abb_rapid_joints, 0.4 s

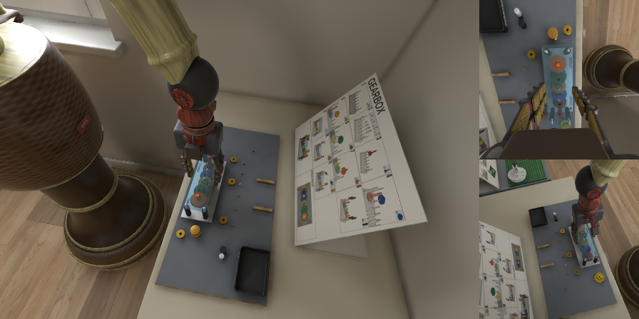R joints 12 28 40 85 0 27 82, 574 -119 99, -1 0 -100, -100 8 1, 58. Torso joints 351. Base. Camera 661 -419 606, 0 57 -82, 99 8 6
MoveAbsJ [12.4,27.7,39.7,85.4,-0.1,27.4,82.2], vmax, fine, tool0;
g_MoveTo 57.5;
Set_torso [351.3];
Set_base [0.0,0.0,0.0];

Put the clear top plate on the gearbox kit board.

MoveAbsJ [12.1,27.2,37.8,84.3,-0.1,30.9,82.5], vmax, fine, tool0;
g_MoveTo 48.1;
Set_base [0.2,0.0,0.0];
